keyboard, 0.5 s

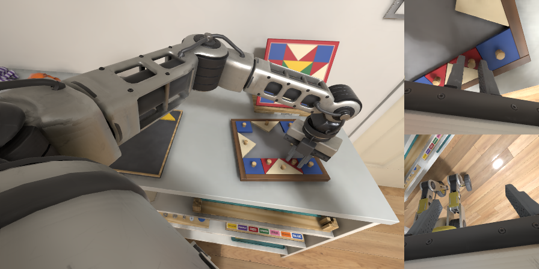R 378 194 -84, 0 100 0, 78 0 -63, 110. L 278 416 278, 0 100 0, 72 1 -69, 24. Base. Head 39 47. Camera 1253, 0 74 68, 100 0 0

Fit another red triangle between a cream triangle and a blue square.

L> a6 r17 w1 z5
